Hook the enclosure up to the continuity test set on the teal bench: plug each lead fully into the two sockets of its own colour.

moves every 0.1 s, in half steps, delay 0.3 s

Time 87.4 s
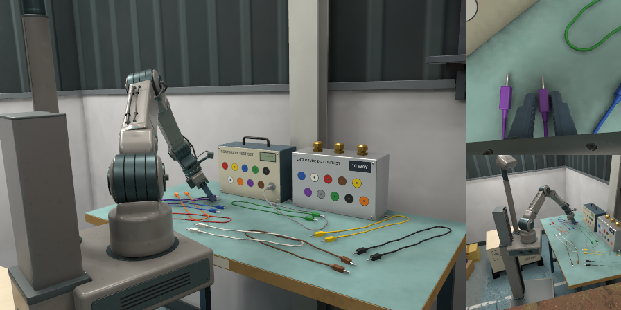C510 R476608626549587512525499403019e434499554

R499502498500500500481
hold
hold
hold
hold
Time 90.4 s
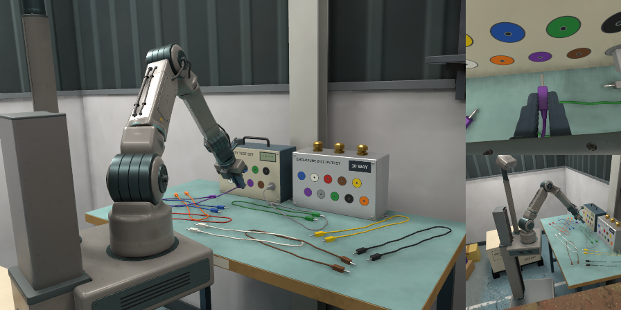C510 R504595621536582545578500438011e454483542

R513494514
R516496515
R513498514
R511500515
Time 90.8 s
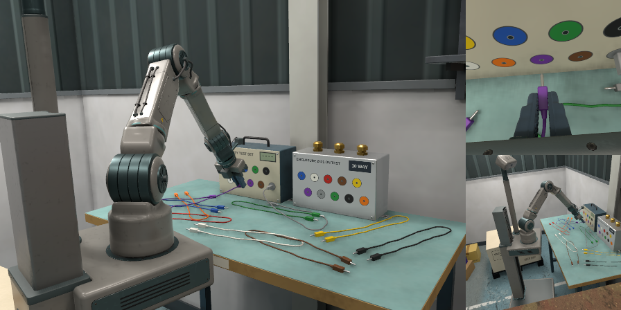C510 R505594622536582545579500438011e455484541

R513504514
R512504512
R511500510
hold
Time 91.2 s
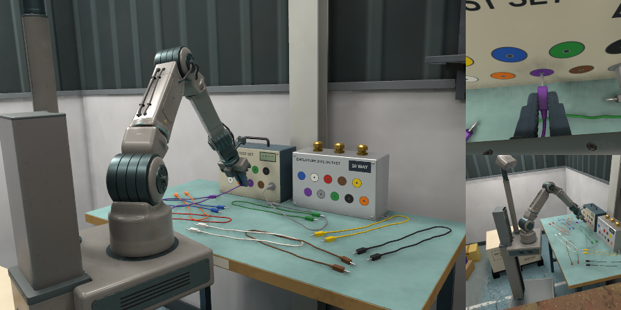C510 R507594625536582545579500438011e459485542

R505500506
R504500505502500499500
hold
hold
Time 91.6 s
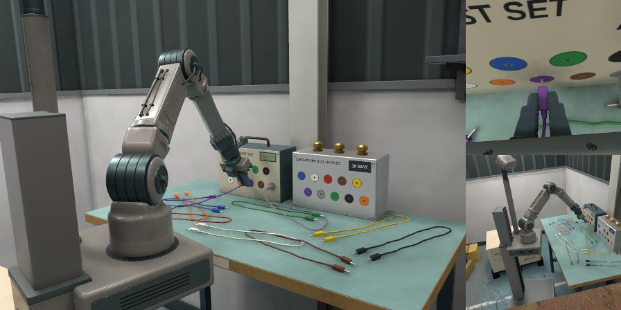C510 R509594627536582545579500438011e462486543

R509500509
R514498516
R518498520
R521498528
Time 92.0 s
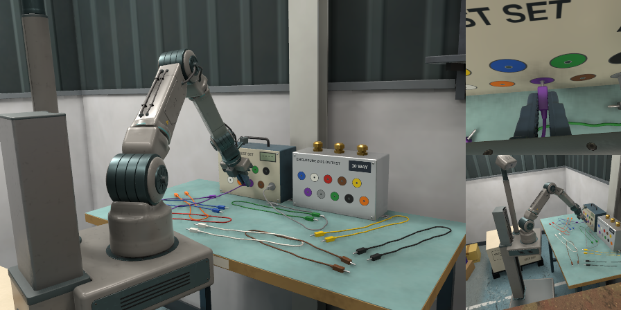C510 R509594627536582545579500438011e461487543

R521498528
hold
R521498528
hold
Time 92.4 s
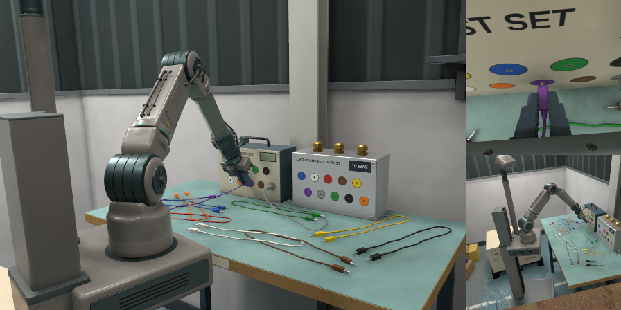C510 R509594628535583543579499438011e464488543

hold
R524498529
R523498531
hold
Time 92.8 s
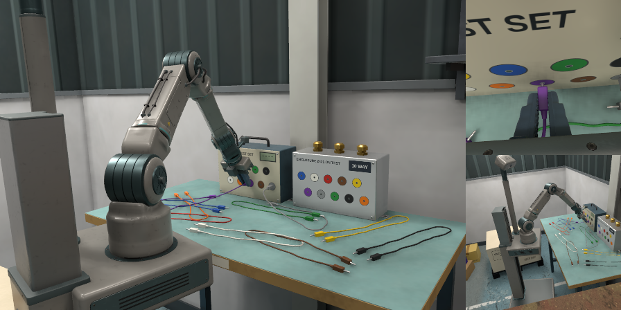C510 R509594628535583543578499438011e465488543

hold
R524498533
R521496528
hold
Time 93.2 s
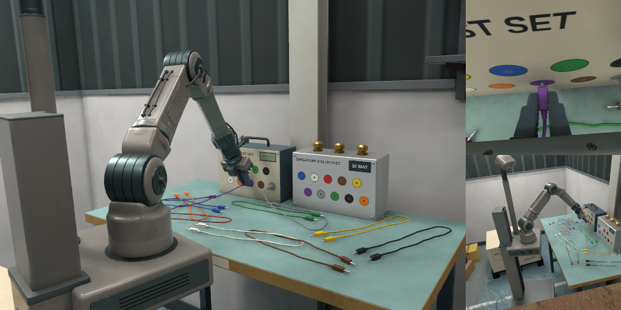C510 R510594628535583543578499438011e466488543

hold
R515496518
R509496511
R504496505
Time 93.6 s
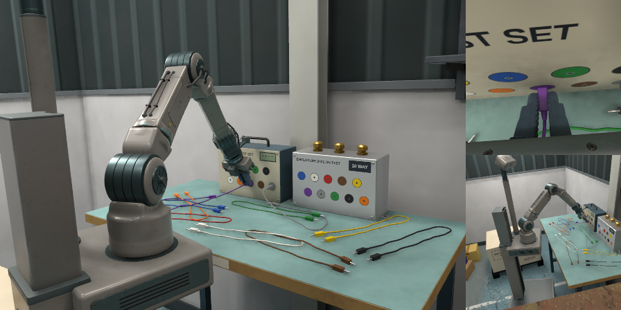C510 R510595629535583543579499438011e466489543

R500496500
hold
hold
R503496501502500499510
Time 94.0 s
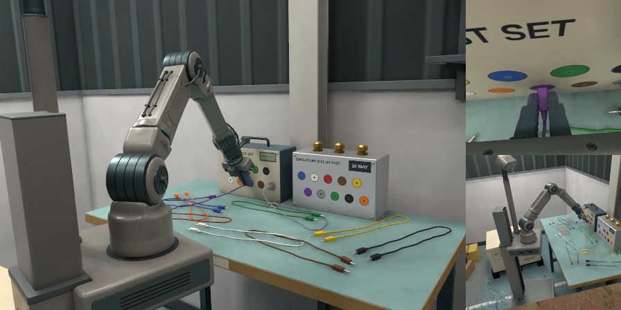C510 R510595629535582545579500438011e465488543

R501496502
hold
hold
R502500499
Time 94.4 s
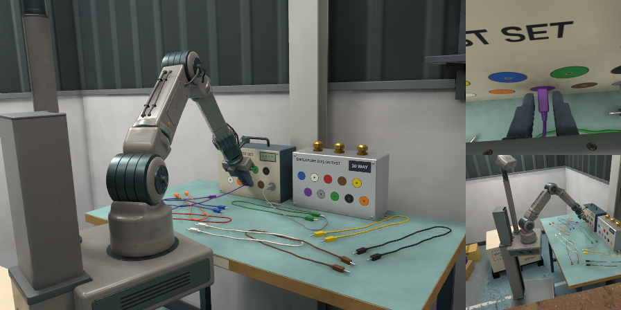C510 R511594629536582545579500438021e464488543

R502500499
hold
hold
R488478488e498480481
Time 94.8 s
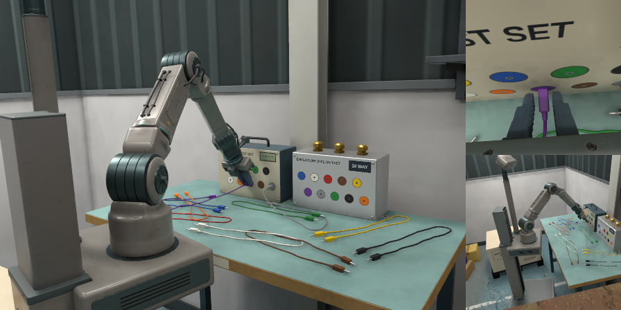C510 R511594629536581546579500438021e463488543

R474456477498498501503
R454448477495492504500
R435460488492484506500
R421476505492472506500
R412488520492460506500
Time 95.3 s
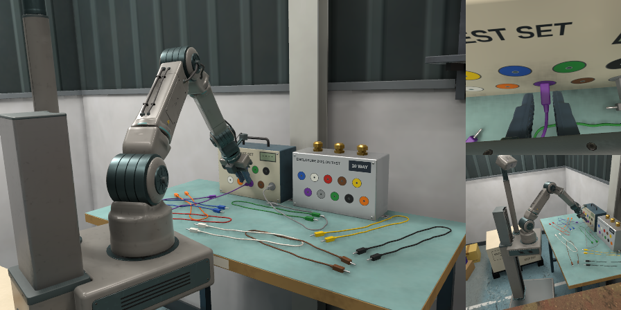C510 R508590627535582546579500439024e463483539

R409494533494452505500
R410496539496446502500
R412500538498444501500
R418500537501448502500
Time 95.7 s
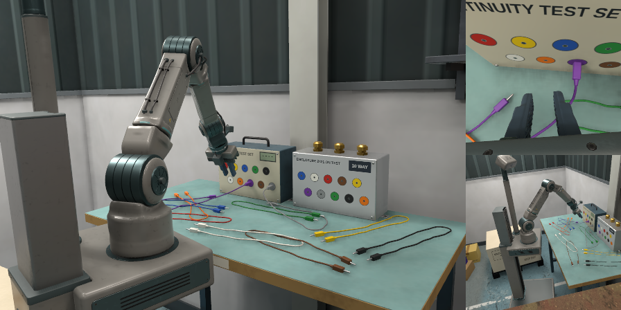C510 R491584627523586546590500456024e467478532

R416504538501448502500
R410508539501446502500
R417514535501456502500
R435522527502470499500
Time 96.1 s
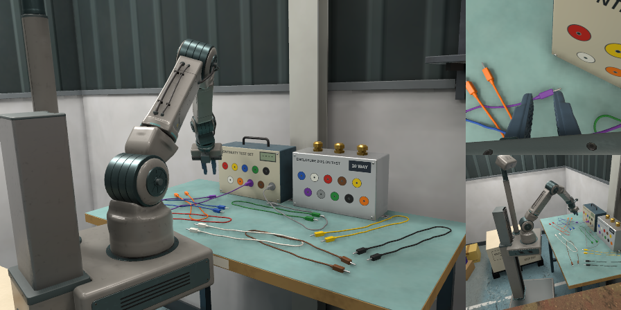C510 R472583634503587550600500495024e476483533

R454534523502482499500
R472540521500490500500
R489528514
hold
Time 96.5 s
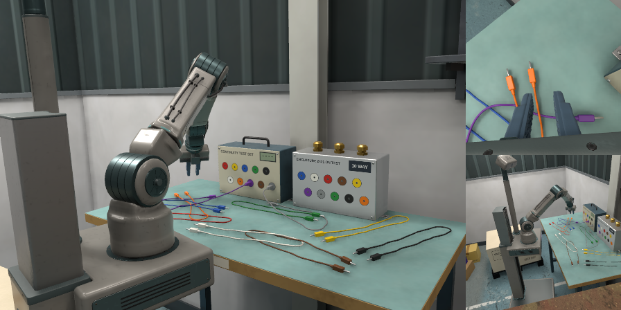C510 R454587642487587548596500527024e482492540

R499498498
hold
R501504502
R497520508501498502500
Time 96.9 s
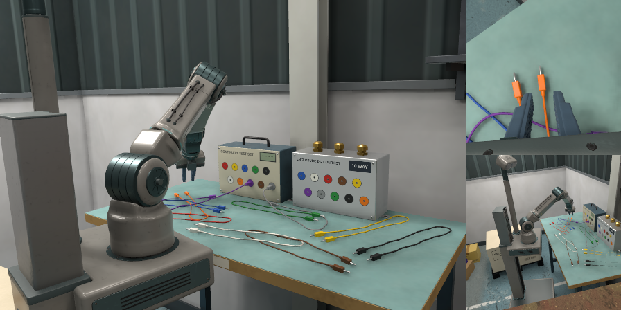C510 R450592645484587547595500532024e481497544

R493538514501494502500
R489554520500494500500
R488560523500496500500
R491552519500496500500
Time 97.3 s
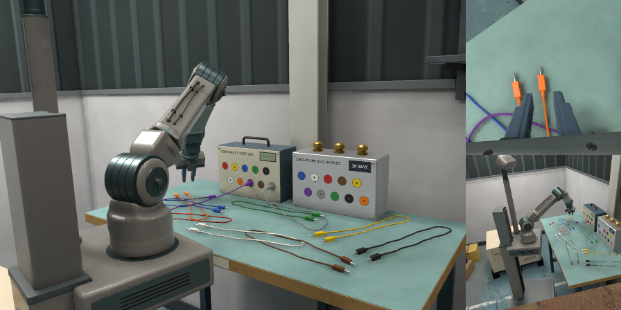C510 R450594645484587547595500532024e481499545

R496538515
R499520507
hold
R500500500
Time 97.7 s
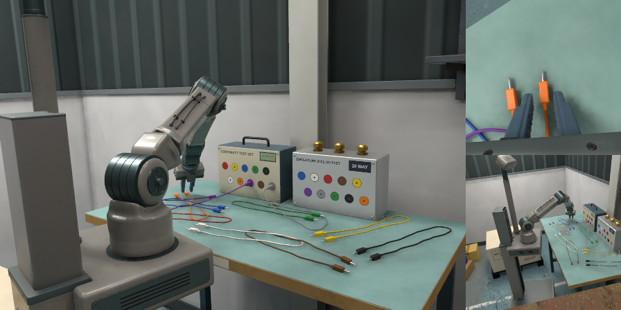C510 R448606650482587546593500536024e481509551

R500500500500500500476
hold
hold
hold
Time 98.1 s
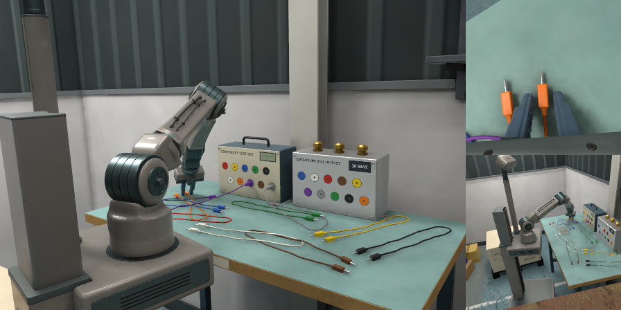C510 R448608651482587546593500536024e480511553

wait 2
R504474489
R510446478500502500500e514460472
R517426475500504500500
R524420476500506500500
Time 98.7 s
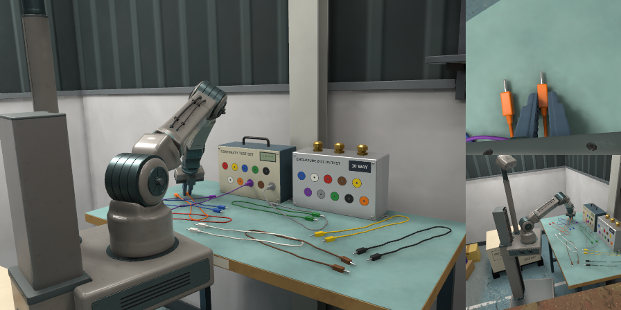C510 R448609651482587546593500536011e480511553

R528422480500510500500
R535422484500516500500
R548418480500530500500
R565414475500542500500
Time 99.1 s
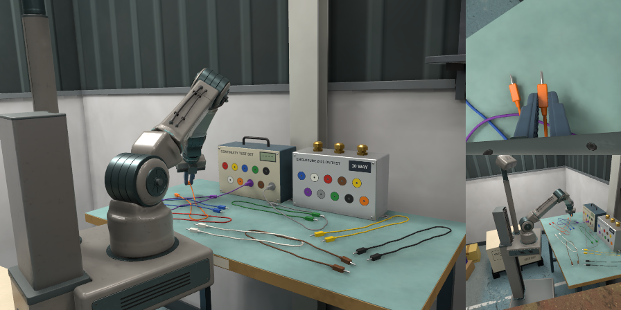C510 R451594646483587547594500534011e483500545

R572432469500552500500
R574462469498558501500
R568488471497558499500e454468486
R568500471499558498500
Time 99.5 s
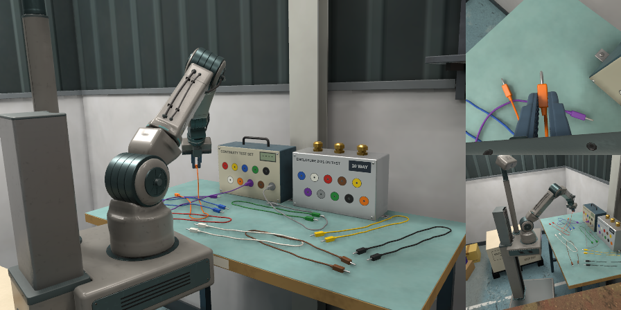C510 R462576642494586550599500513011e480486535

R573508467499558498500
R575516466499554498500
R568532471500540500500
R556548479500526500500
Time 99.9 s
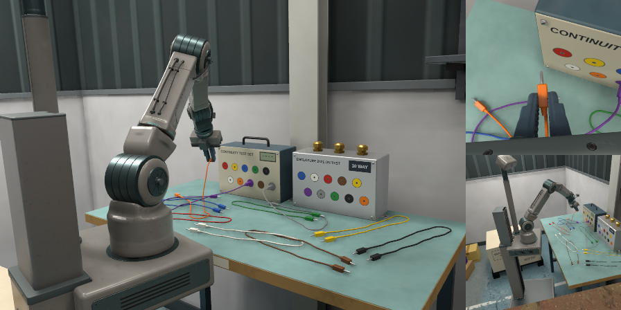C510 R478572635515587548595500469011e470478531

R537568490498514501500
R519580498500508500500
R510574502
R503552501
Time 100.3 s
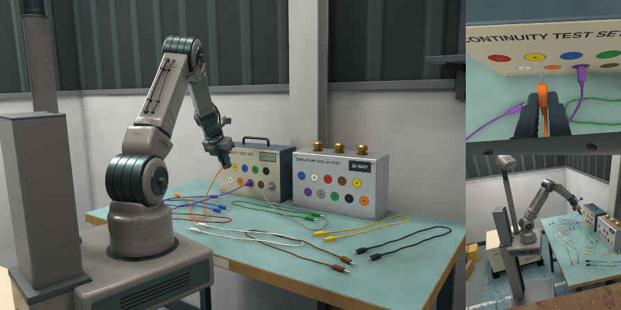C510 R492578629529587541581500441011e466479533

R502526499
R500508500
hold
hold
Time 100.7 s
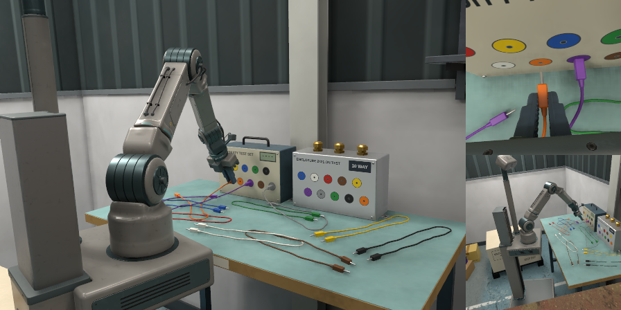C510 R495593630531587540579500438011e465486541

R504496505
R509492511
R511498515
R511504515
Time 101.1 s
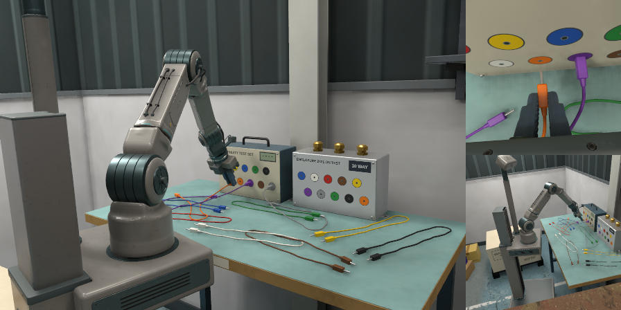C510 R495594630531586540579500438011e464486542

R510504513
R509502509
R505500506
hold
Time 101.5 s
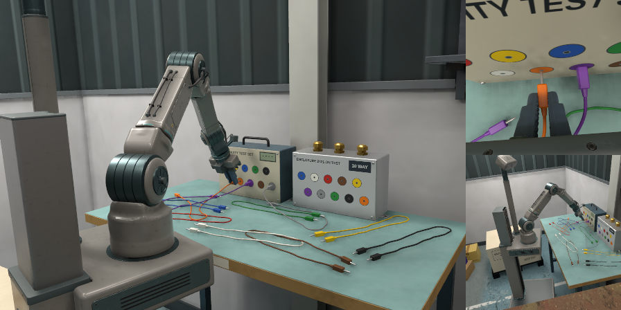C510 R497594633531587540579500438011e467488543

hold
hold
R509500509
R515500518
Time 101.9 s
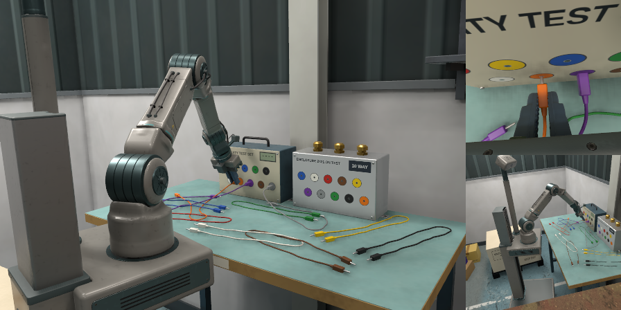C510 R498594634531587539579500438011e468489543

R519500522500500500500
R520498524
R519498522
hold
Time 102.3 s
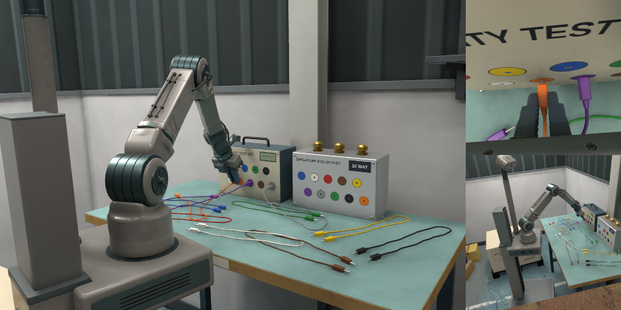C510 R499594635530587538579500438011e469490544

hold
R506498508
R500498500
R497498499
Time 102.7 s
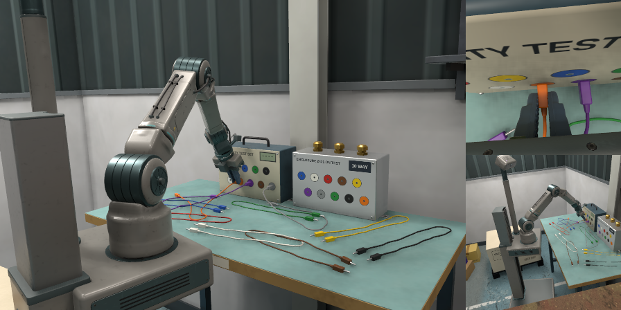C510 R500594636530588537579499438011e470492544

hold
hold
R500496500500500500510
R502496499500500500509
